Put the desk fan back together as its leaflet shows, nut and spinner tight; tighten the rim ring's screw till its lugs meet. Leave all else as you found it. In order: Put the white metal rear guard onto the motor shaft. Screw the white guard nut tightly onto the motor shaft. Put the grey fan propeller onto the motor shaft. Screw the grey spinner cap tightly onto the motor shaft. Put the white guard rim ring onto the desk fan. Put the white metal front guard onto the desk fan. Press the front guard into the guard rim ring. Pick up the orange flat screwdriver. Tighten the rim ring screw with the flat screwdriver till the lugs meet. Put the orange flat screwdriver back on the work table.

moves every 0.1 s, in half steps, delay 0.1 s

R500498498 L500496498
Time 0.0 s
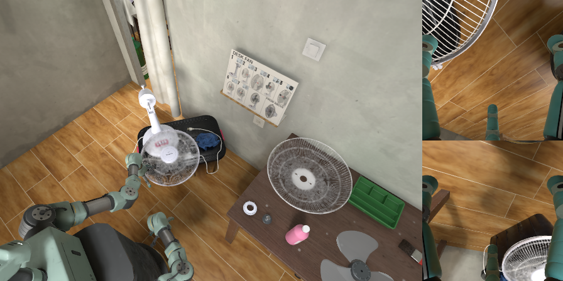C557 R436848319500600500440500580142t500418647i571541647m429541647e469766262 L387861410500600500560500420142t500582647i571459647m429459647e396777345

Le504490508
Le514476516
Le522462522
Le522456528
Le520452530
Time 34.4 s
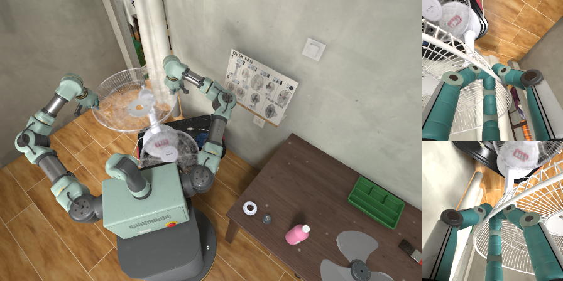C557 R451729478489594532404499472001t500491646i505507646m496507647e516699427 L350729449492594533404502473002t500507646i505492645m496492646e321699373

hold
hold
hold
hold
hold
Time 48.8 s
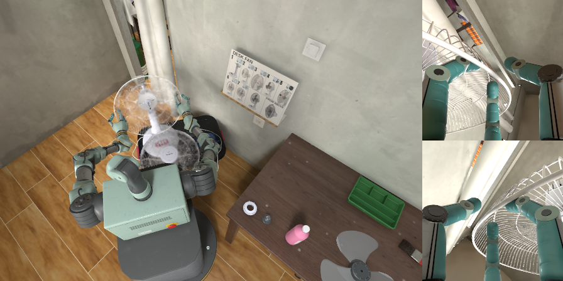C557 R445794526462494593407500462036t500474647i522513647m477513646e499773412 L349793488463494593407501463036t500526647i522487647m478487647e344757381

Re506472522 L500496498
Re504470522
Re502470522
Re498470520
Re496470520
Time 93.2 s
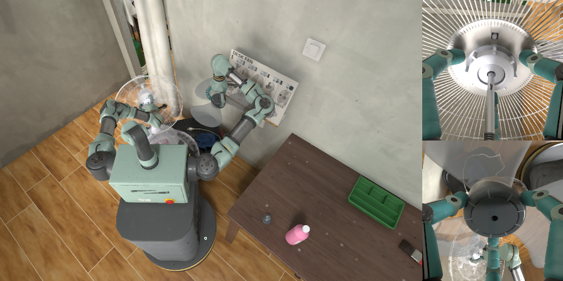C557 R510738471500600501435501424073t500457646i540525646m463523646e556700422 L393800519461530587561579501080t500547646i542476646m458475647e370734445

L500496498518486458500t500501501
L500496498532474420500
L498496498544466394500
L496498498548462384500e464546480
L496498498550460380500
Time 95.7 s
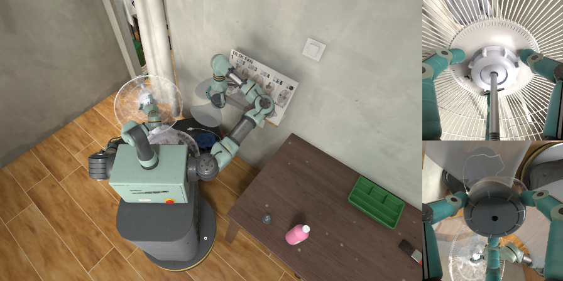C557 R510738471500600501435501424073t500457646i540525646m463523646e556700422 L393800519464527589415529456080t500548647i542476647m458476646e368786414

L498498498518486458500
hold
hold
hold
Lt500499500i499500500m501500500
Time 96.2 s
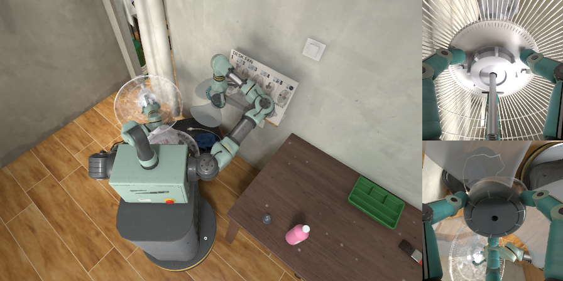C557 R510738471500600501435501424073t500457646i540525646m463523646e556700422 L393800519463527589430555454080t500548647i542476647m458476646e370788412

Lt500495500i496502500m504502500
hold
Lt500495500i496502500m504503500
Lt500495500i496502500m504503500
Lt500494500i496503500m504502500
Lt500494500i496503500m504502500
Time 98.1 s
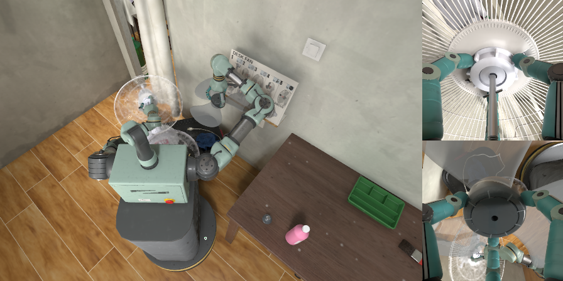C557 R509738471500600501435501424073t500457646i540525646m463523646e556700422 L393800519465527589406491466060t500537646i532481646m465480646e363781418

L502496498448542628500
L502496498448542628500e482436546
L502496498448544628500
L502498498448544628500
L504498498448544628500
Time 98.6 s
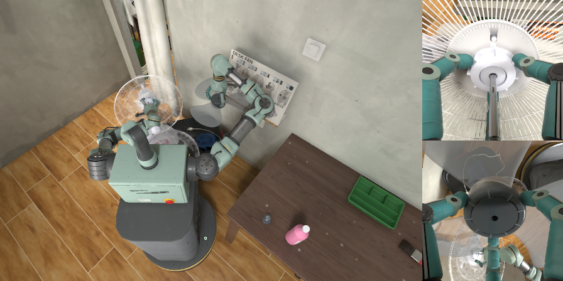C557 R509738471500600501435501424073t500457646i540525646m463523646e556700422 L393800519466530589458410514060t500537646i531481646m465481646e356766428

L504500498448544628500i461525476
L504500498448544628500e512434542
L504500498448544628500
L504502496448544628500
L502502496456536608500
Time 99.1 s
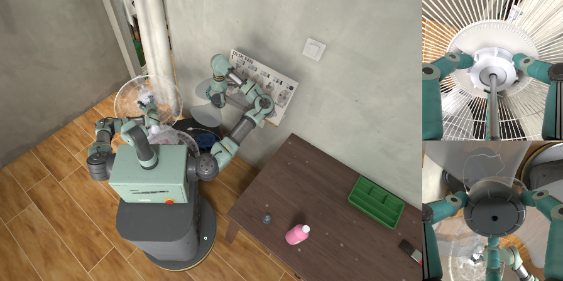C557 R510738471500600501435501424073t500457646i540525646m463523646e556700422 L393799519464532588549426547060t500537646i532481646m466480646e358753436

L502502496468526576500
L500502496480516546500
L500502496488510528500
L500502494490508522500
L500502494492508522500
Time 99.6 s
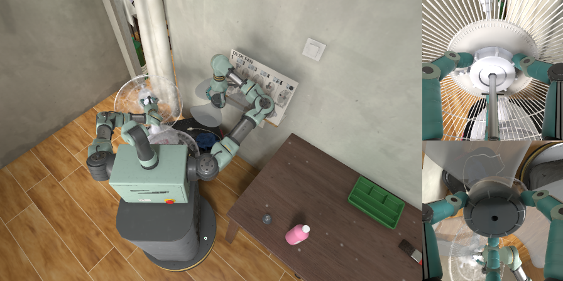C557 R510738471500600501435501424073t500457646i540525646m463523646e556700422 L393799519463532587582466547060t500537646i533482646m467480645e360748439

L500502496488510530500
L500502496482514542500
L500502496478518554500m540526476e522472516
L500502494476520560500
L500502494474522562500
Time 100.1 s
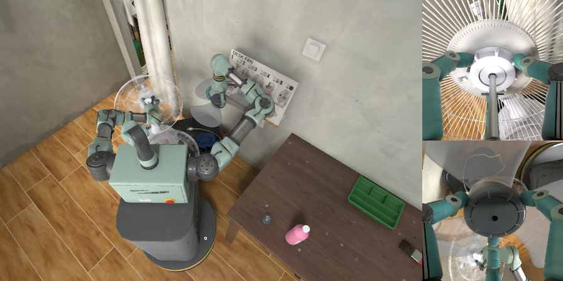C557 R510738471500600501435501424073t500457646i540525646m463523646e556700422 L393799520462532587590490542060t500537646i533482646m467480645e361745440

L500504494472522564500i463527476m544522476
L498500496506496486500i468531477m548518476
Li474535478m553513476
Li476537478m554511476
Li469533476m551517474
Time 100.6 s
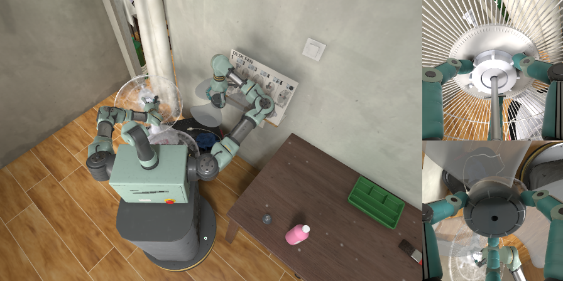C557 R510738471500600501435501424073t500457646i540525646m463523646e556700422 L393799520462531587592501539060t500537646i529479646m462483645e362743441

L498498498i466531476m548519475
Lt500479494i477518490m528513491
Lt500498500i497502500m503501500
Lt500501500i501499500m499500500
Lt500502500i502499500m498499500
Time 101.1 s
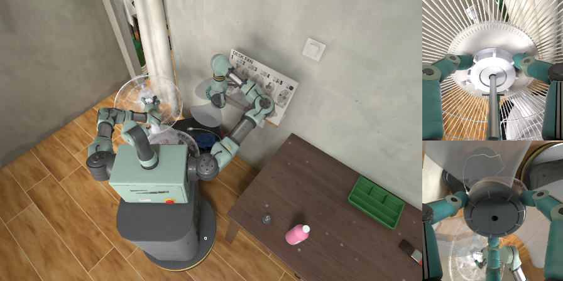C557 R510738470500600501435501424073t500457646i540525646m463523646e556700422 L393799519462531587592500540063t500538646i531478647m462482646e362743441

Lt500504500i503499500m498498500
Lt500509500i508497500m495496500
L498498498500500500500t500513500i510497500m493493500
Lt500514500i509498500m496495500
L502498500t500515501i507499500m501498501
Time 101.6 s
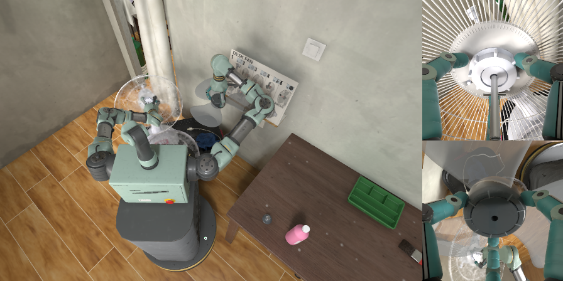C557 R510738471500600501435501424073t500457646i540525646m463523646e556700422 L393799519462531587592501540076t500541645i539475646m455476646e362743441

Lt500515501i503500500
Lt500515501i501500500
Lt500515501i499500500m501500500
Lt500515501
hold
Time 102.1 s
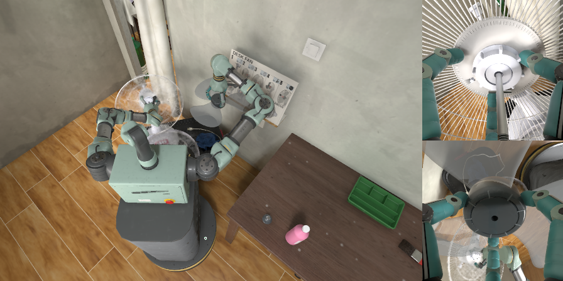C557 R510738471500600501435501424073t500457646i540525646m463523646e556700422 L393799519462531587592501540081t500547646i543475646m457476647e362743441

hold
Lt500512500
Ri453478477m544476474 Lt500512500
hold
L504498496
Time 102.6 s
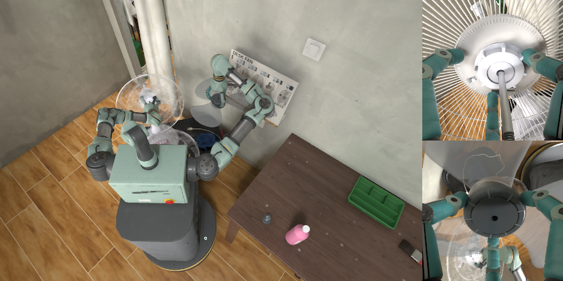C557 R510738471500600501435501424073t500457646i540525646m463523646e556700422 L393799519462531587592501540083t500550646i543475646m457476647e362743441

Ri452477476 L516488466496500498500
L532476428494500496500
L548464396492502496500t500505500
L546456382490500496500t500492500
L536452382488496490500t500490500
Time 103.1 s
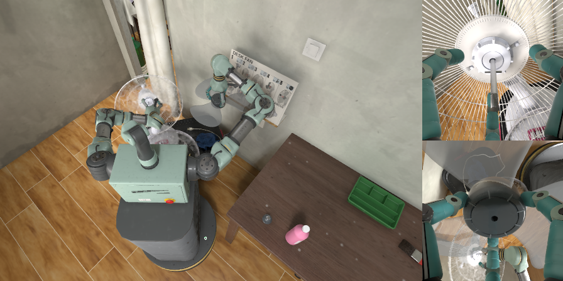C557 R510738471500600501435501424073t500457646i539525646m462522646e556700422 L399795506463535586592500539088t500557647i542475646m457475647e358745439

L520448386484490482500t500492500e476520484
L486442400474480466500
R494498500502500500500 L452434418466470448500
R462510506512498502500 L426428430458460436500
R424526516524494504500t500531491i453476476m545478475 L414426436456456430500
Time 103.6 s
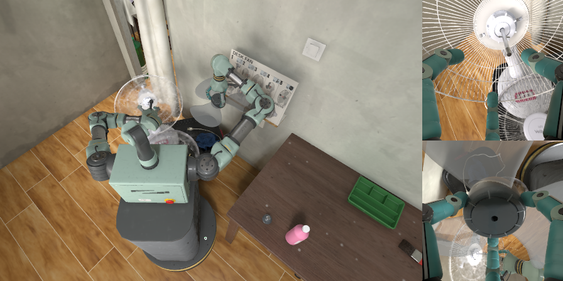C557 R509738471500600502435502424073t500457646i539525646m462522646e556700422 L396784486464560572583486553083t500550647i542475646m457475647e347744435

R392540522534490506500 L406428438456454428500
R380546528538490508500 L402432442458454430500
R378546528540490510500 L392440452470452440500
R378546528540490510500e446582546 L384450466482452454500
R380546528540490510500 L376460476492450466500
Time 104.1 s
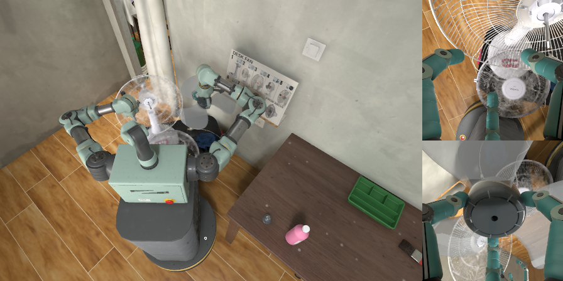C557 R488747477495597525439516423073t500457646i540525646m463523646e550710429 L378773475479587545554472579083t500549647i542475646m457475647e328732425

R380548528540490510500 L372466484494450472500
R380548528542490510500 L370470486496450476500
R380548528542490510500 L370470488496450476500
R380548526542488508500 L370472488498450476500
R380550522542490508500e412604518 L370470488498450476500
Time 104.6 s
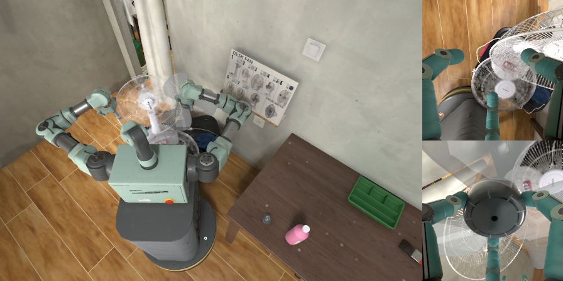C557 R460758485485584553443536426073t500457646i540525646m463523646e533730438 L348767472484593534513468594083t500549647i542475646m457475647e309725403

R380552514542490508500e412612508 L370472486498452478500
R378554504542490510500 L374472486498454478500
R380554492542488510500 L408478490498466484500
R380554480544488510500
R382554472544488510500 L486492496
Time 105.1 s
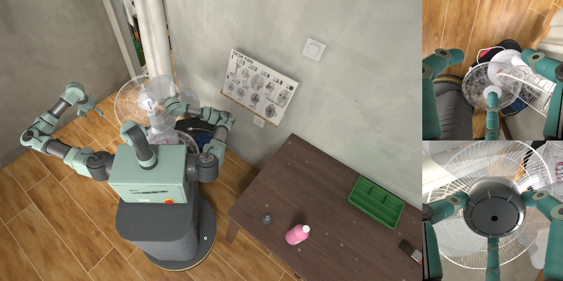C557 R434769486476564573446553435073t500457646i540525646m463523646e515751438 L326763470488595528482470594083t500549647i542475646m457475647e303722391

R382556466544490508500 L500496498500498500500
R384556464544490508500
R382556464544488508500i454476477m546478475
R390554482538490508500
R400552502532490506500 L502496498
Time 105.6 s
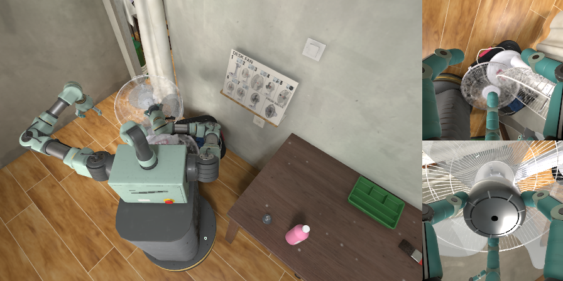C557 R409780481467538586446567449073t500457646i540525646m463523646e498767432 L326762470488595528481470593083t500549647i542475646m457475647e303722391

R432536512522494504500
R466520508
hold
hold
hold
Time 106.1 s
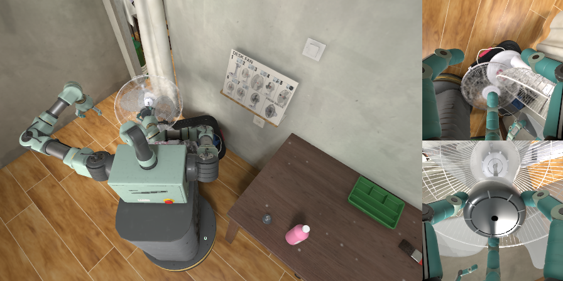C557 R400785482464529588446571454073t500457646i540525646m463523646e492769431 L326762470488595528481470593083t500549647i542475646m457475647e303722391

R502498500
hold
hold
L504496498
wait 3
R510500506496504514500e508500500
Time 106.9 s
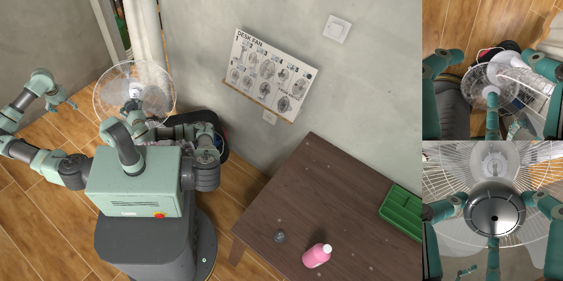C557 R400785483464529588446571454073t500457646i540525646m463523646e492768431 L326762470488595528481470593083t500549647i542475646m457475647e303722391

R518504512490508528500e518508496
R526508520484512540500
R528510520482512544500
R528508522482512544500
R526510522484512542500
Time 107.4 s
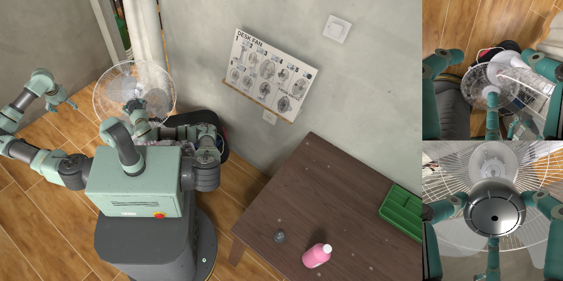C557 R404787486463529588430553453073t500457646i540525646m463523646e496772429 L326762470488595528481470593083t500549647i542475646m457475647e303722392

R516508526488508530500
R504508528494506518500
R498504522498502508500
hold
hold
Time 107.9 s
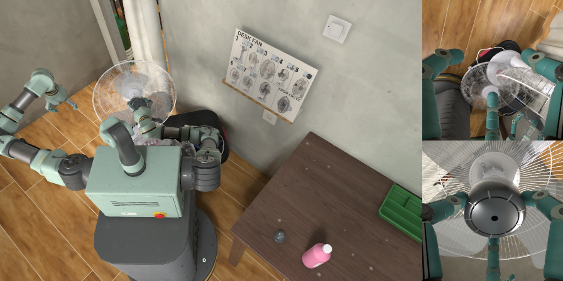C557 R405789491463529588420537454073t500457646i540525646m463523646e497773428 L326762470488595528481470593083t500549647i542475646m457475647e303722391

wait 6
R502498498
R500498500498500500500
R498498504i454477477m545477474
R496498508
R496500510
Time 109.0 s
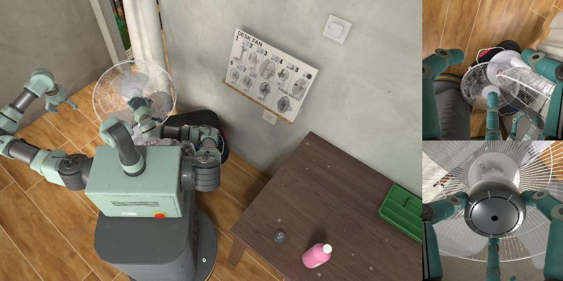C557 R405790492462530588420537453073t500457646i540525646m463523646e496773428 L326762470488595528481470593083t500549647i542475646m457475647e303722391

R498500512
R498500510
R498500510
R496500510
R496500512
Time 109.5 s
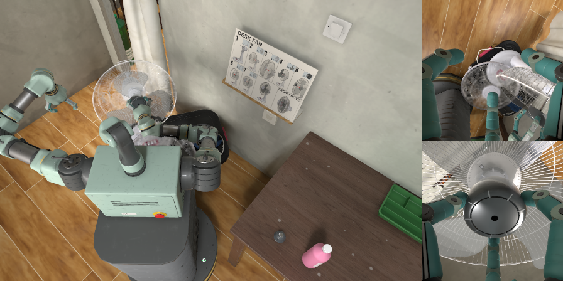C557 R404791495462530588420537453073t500457646i540524646m463523646e495772429 L326762470488595528481470593083t500549647i542475646m457475647e303722391

R496500512
R496500510
R496500510
R498500510
R498500510
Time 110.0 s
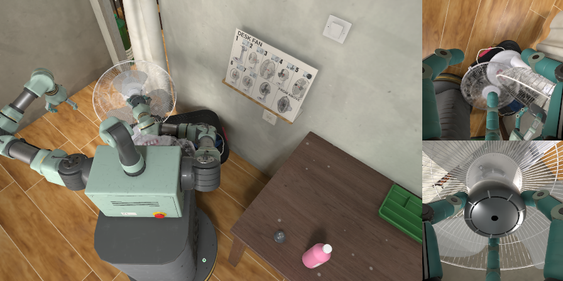C557 R403791498463530588420537453073t500457646i540524646m463523646e493771430 L326762470488595528481470593083t500549647i542475646m457475647e303722391

R498500510t500532490i453478477m544477475
R496500512
R496500512
R496500510
R496500510
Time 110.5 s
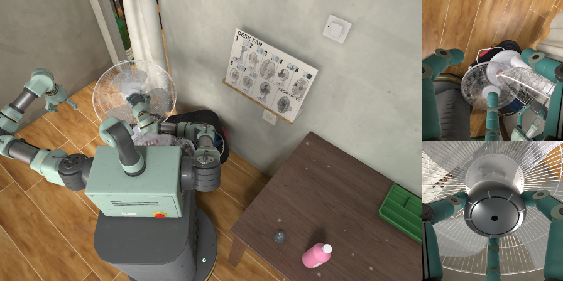C557 R402792500462530588420537453073t500457646i540525646m463523646e492770430 L326762470488595528481470593083t500549647i542475646m457475647e303722391

R496500510
R496500510
R498500510e488486508
R498500510
R498500510
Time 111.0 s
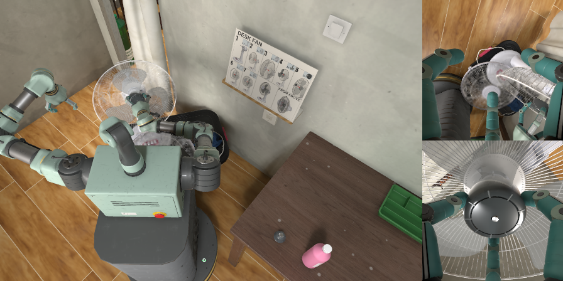C557 R401793503462530588420537453073t500457646i540525646m463523646e490768431 L326762470488595528481470593083t500549647i542475646m457475647e303722391

R498500508500500500500
R498500506
R498498504
R498498504
hold
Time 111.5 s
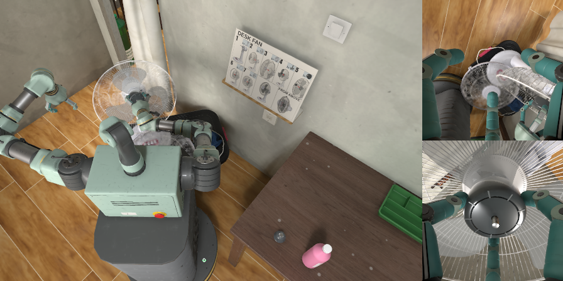C557 R400794505463530588420537453073t500457646i540525646m463523646e489767432 L326762470488595528481470593083t500549647i542475646m457475647e303722391

R502496498
hold
hold
hold
hold
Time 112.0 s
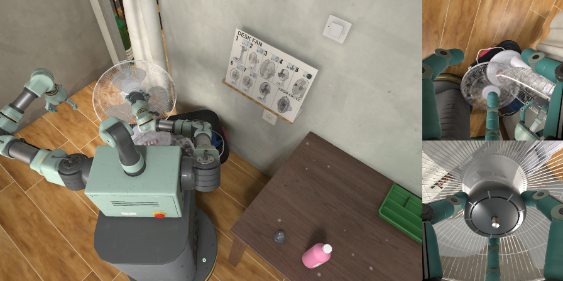C557 R400794505463530588420537453073t500457646i540525646m463523646e489767432 L326762470488595528481470593083t500549647i542475646m457475647e303722391

hold
R500496502
R498498504
R498498506
hold
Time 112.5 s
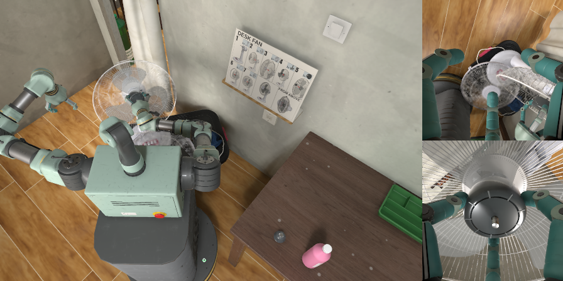C557 R400794505463530588420537453073t500457646i540525646m463523646e488767432 L326762469488595528481470593083t500549647i542475646m457475647e303722391

hold
hold
hold
R504496496
R506496492500502502500
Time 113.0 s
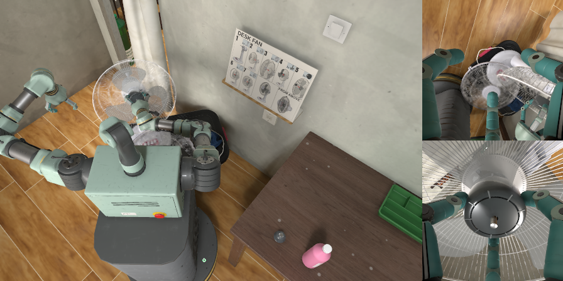C557 R399794505463530588420537453073t500457646i540525646m463523646e488767432 L326762470488595528481470593083t500549647i542475646m457475647e303722391

R506494490
R506494488498502504500
hold
R504494492500500502500
hold
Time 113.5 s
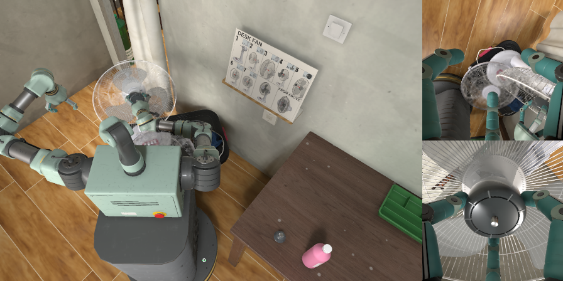C557 R400794504463531588419535453073t500457646i540525646m463523646e489768431 L326762470488595528481470593083t500549647i542475646m457475647e303722391

hold
hold
R496500510
R492502520
R494500516
R500498504
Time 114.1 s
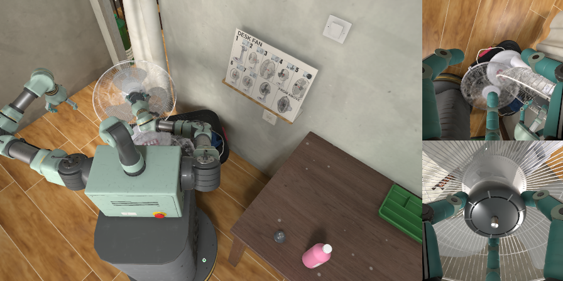C557 R399794506463530588419535454073t500457646i540525646m463523646e488768431 L326762470488595528481470593083t500549647i542475646m457475647e303722391

hold
hold
hold
R502496498
hold
